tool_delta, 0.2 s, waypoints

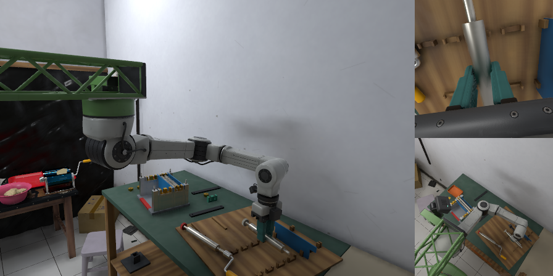R 213 493 760, 1 100 0, 84 -1 54, 24. Base. Camera 569, 1 21 98, 100 -4 0

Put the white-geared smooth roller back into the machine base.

R547483480501500500476 B500500500
